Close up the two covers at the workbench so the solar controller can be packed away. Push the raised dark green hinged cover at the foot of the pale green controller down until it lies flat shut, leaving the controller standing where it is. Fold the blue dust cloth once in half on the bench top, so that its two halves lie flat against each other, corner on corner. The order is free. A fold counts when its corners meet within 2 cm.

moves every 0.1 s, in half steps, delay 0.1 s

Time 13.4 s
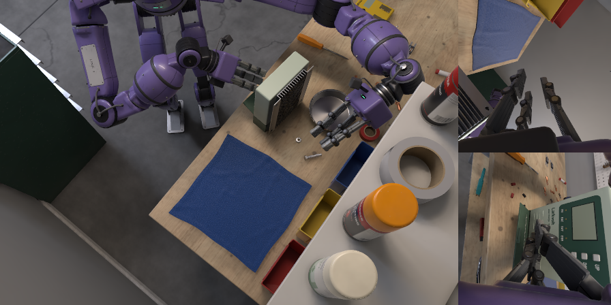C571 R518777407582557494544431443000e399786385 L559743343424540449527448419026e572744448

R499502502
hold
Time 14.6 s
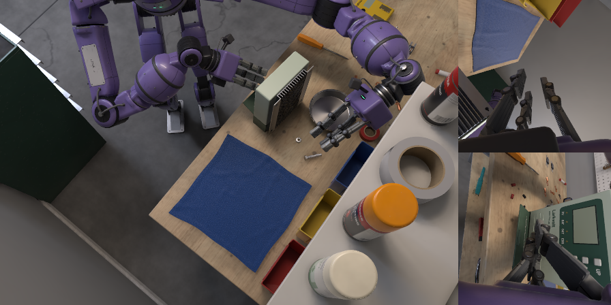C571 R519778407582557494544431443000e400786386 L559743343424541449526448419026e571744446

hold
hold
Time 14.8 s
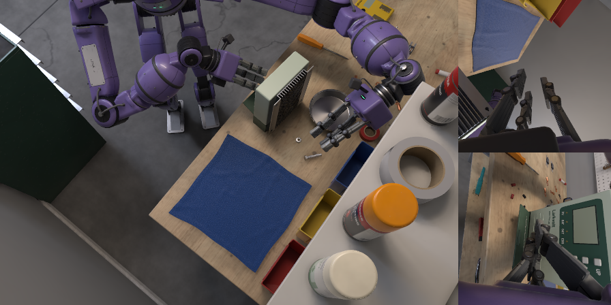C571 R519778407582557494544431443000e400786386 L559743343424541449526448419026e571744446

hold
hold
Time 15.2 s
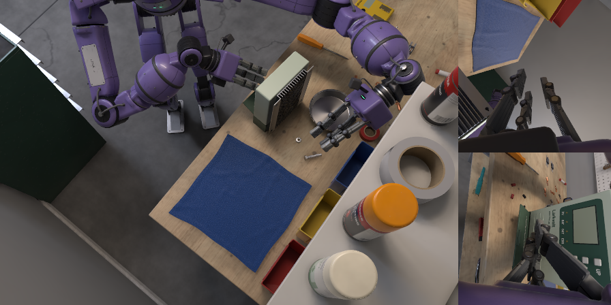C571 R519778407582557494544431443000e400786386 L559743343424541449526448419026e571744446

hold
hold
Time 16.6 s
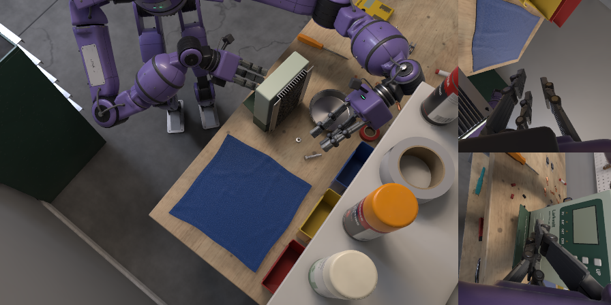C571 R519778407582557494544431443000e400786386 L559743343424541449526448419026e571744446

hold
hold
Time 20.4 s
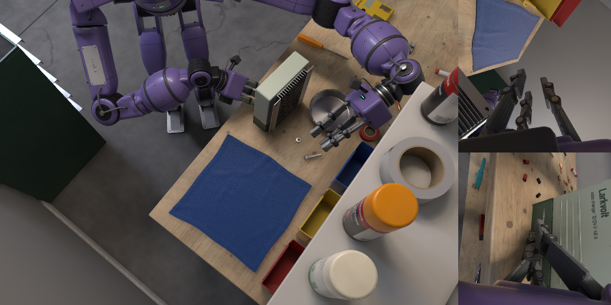C571 R523799402581558494544431443000e396795392 L559743343424541449526448419026e571744446

hold
Le501494503
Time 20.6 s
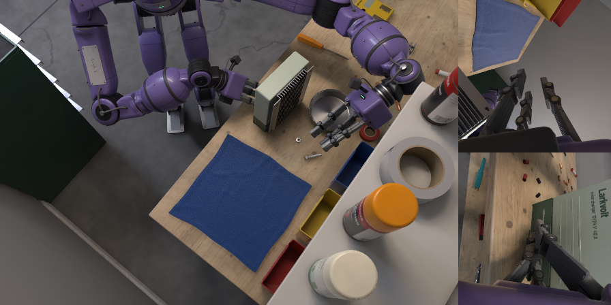C571 R523799402581558494544431443000e396795392 L559743343424541449526448419026e571744446

Le504480506
Le506464511
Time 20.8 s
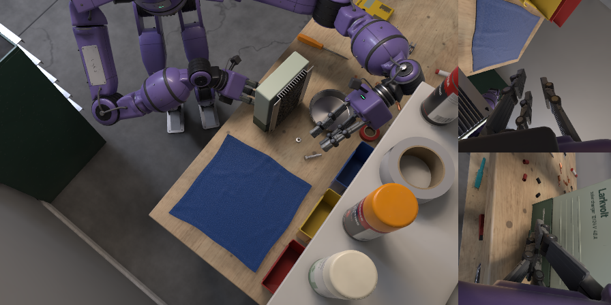C571 R523799402581558494544431443000e396795392 L559743343424541450526448419026e571742447

Le506460513
Re500506504 Le503458514
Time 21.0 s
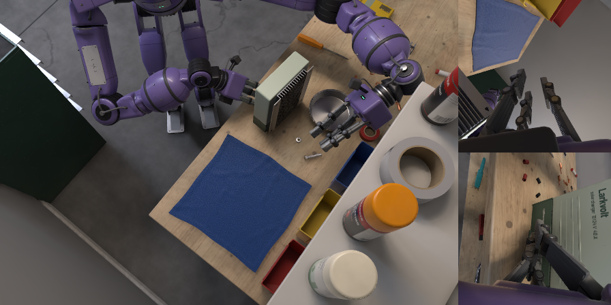C571 R523799402581558494544431443000e396795392 L559743343424541450526448419026e572737448

Le503458514
Re502508501 L502502501e501464509
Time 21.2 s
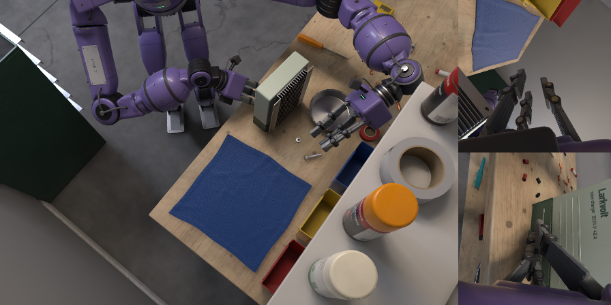C571 R523800402581558494544431443000e396796392 L559743343424541450526448419026e572735449

Le499466504
Le497466501
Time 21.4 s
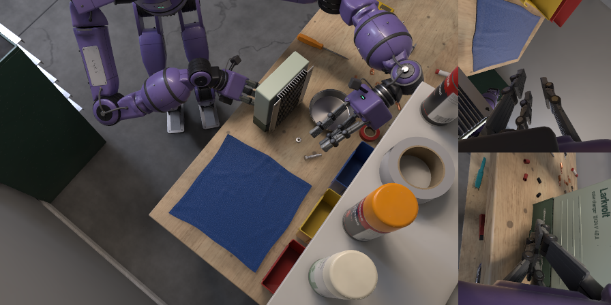C571 R523800402581558494544431443000e397797392 L559743343424541449526448419026e572731450

Le497464501
Le496450505
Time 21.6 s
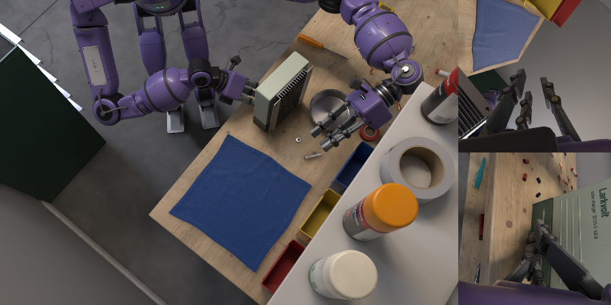C571 R523800402581558493544431443000e397797392 L559743342424541450526448419026e572727450

Le497462503
Le497476501
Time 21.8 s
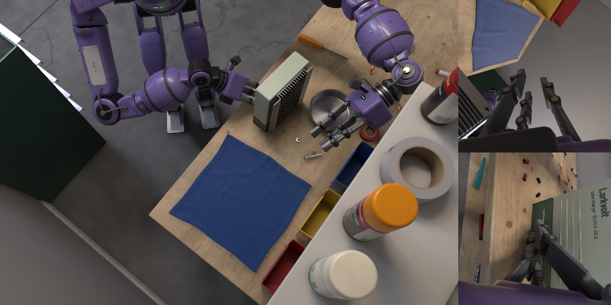C571 R523799402581558494544431443000e397796392 L559742343424540449526448419026e572725451

Le496476499
hold
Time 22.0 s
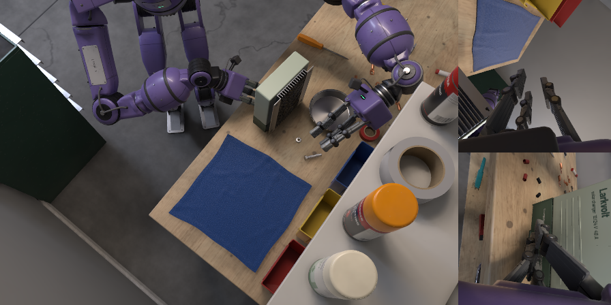C571 R524800402582558494544431443000e396796392 L559743343424540449526448419026e571720451

Le496482499
Le496478499
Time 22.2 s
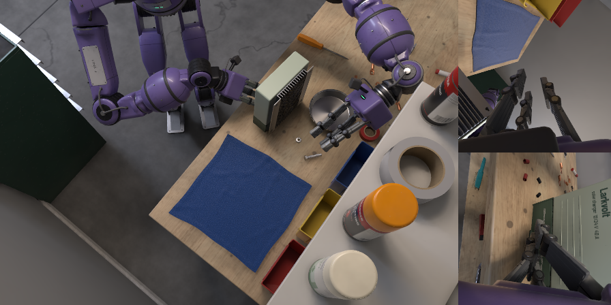C571 R523800402581558494544431443000e397796392 L559743343424541449526448419026e571719451

Le495476496
hold
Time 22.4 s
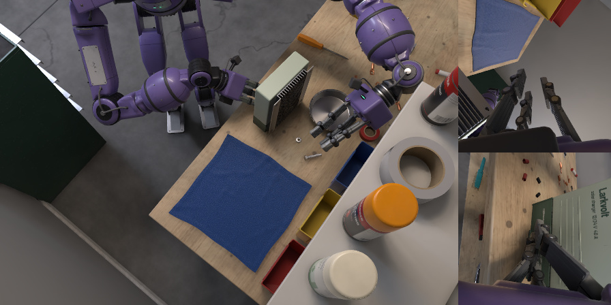C571 R524800402581558494544431443000e396796392 L559743343424541449526448419026e570716450

Le497486497
Le495478496
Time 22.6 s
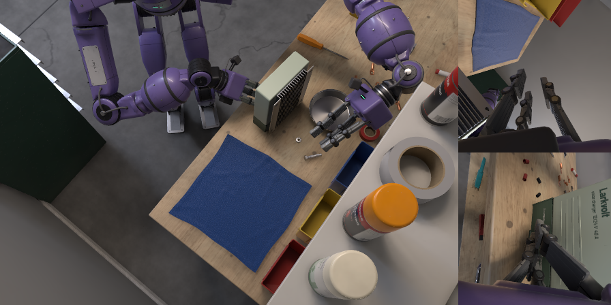C571 R523800402581558494544431443000e397796392 L559743343424541449526448419026e570716450

hold
Le495484496
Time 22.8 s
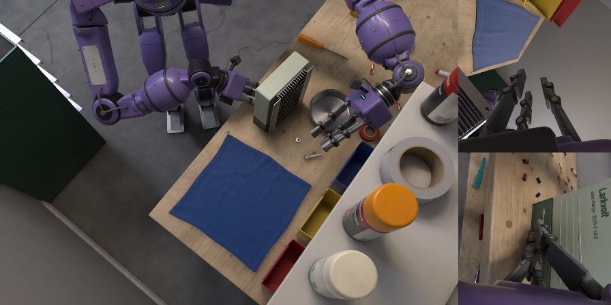C571 R524800402581558494544431443000e396796392 L559742343424540449526448419026e570713450

Le492476493
hold
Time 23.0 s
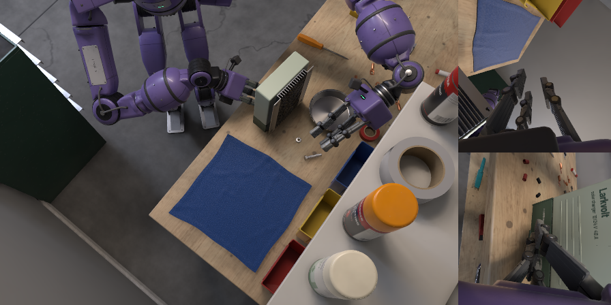C571 R523800402581558494544431443000e396796393 L559743343424540449526448419026e569712450

Le493482495
Le491476490
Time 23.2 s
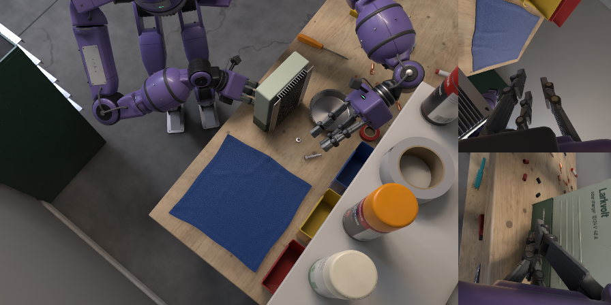C571 R523800402581558494544431443000e396796392 L559743343424540449526448419026e569710449

Le491478490
hold
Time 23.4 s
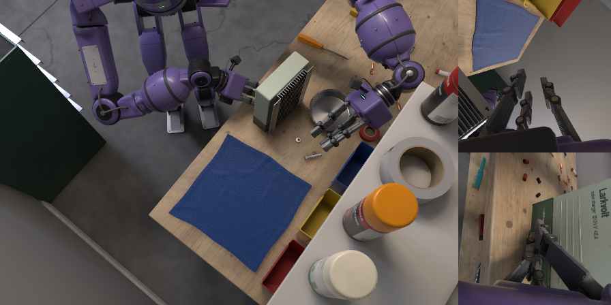C571 R523800402581558494544431443000e396796392 L559743343424540449526448419026e567707448

hold
hold
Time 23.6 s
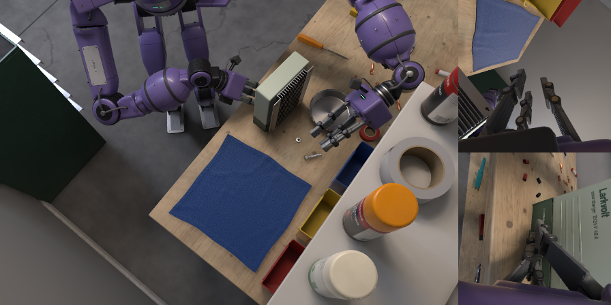C571 R523800402581558494544431443000e397796392 L559743343424541449526448419026e567706448

hold
hold
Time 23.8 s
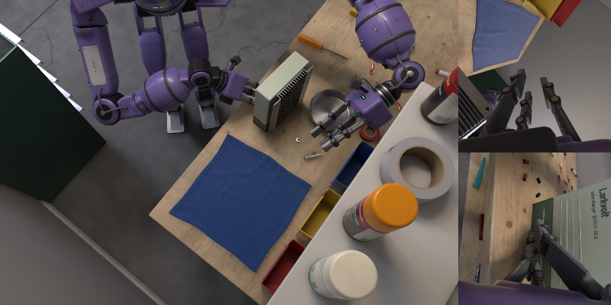C571 R523800402581558494544431443000e397796392 L559743343424541449526448419026e567706448

hold
hold
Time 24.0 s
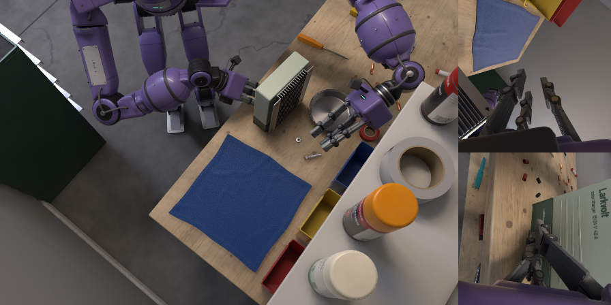C571 R523800402581558494544431443000e397796392 L559743343424541449526448419026e567706448

hold
hold
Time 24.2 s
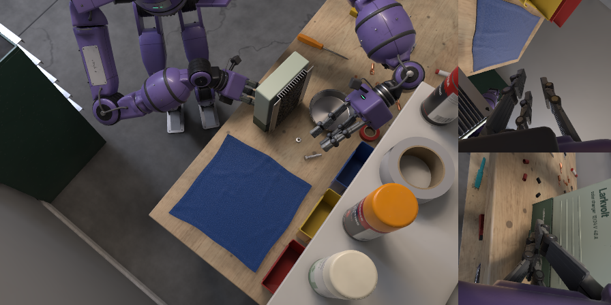C571 R523800402581558494544431443000e397796392 L559743343424541449526448419026e567706448

hold
hold
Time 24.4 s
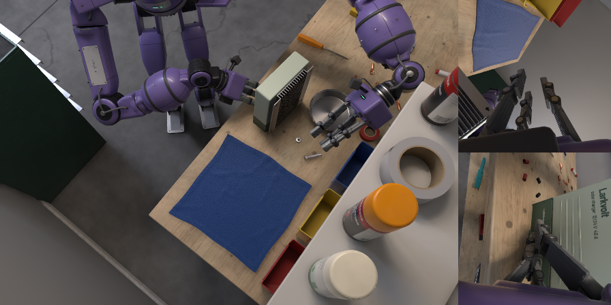C571 R523800402581558494544431443000e397796392 L559743343424541449526448419026e567706448

hold
hold
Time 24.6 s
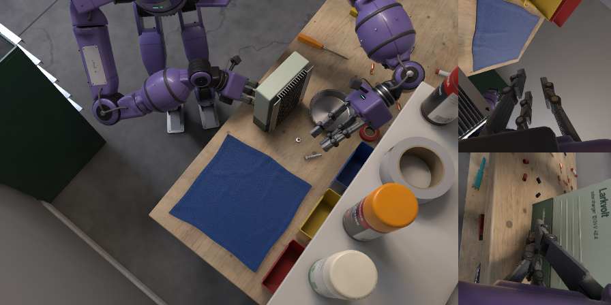C571 R523800402581558494544431443000e397796392 L559743343424541449526448419026e567706448

hold
hold
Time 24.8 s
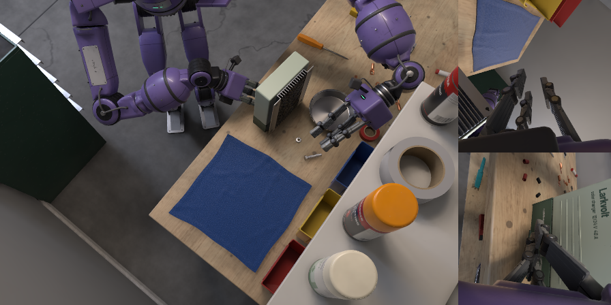C571 R523800402581558494544431443000e397796392 L559743343424541449526448419026e567706448

hold
hold
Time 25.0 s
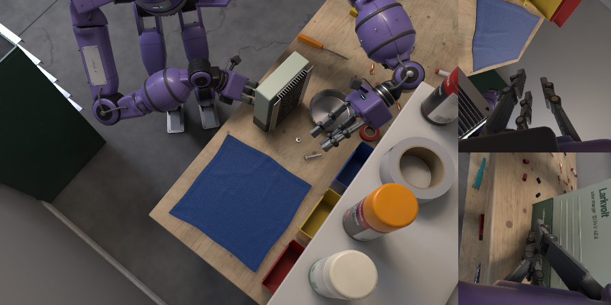C571 R523800402581558494544431443000e397796392 L559743343424541449526448419026e567706448

hold
hold
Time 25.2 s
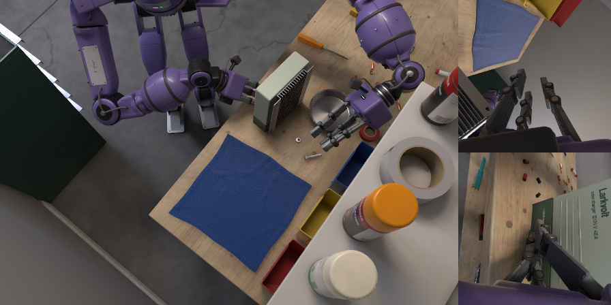C571 R523800402581558494544431443000e397796392 L559743343424541449526448419026e567706448

hold
hold
